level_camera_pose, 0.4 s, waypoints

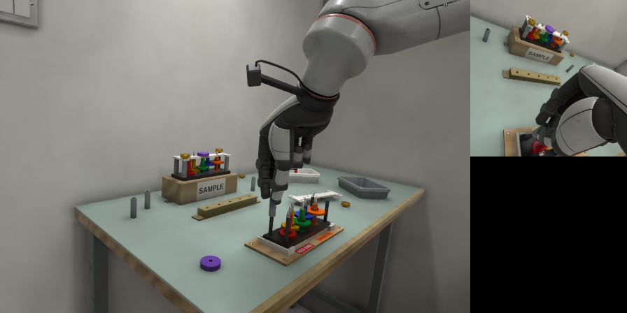R 86 152 529, 0 100 4, -20 -4 98, 3, tips 21 54 177, 34 78 178, 8 79 178, -14 58 86, -31 57 79. Base. Camera 1065, 1 17 99, 100 -7 0
R522538382500600504480496598003t500500500i500500500m500500500r500500500l500500500 B500500500

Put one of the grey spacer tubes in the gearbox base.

R522540382500600505480496598000t500503500i500499500m500498499
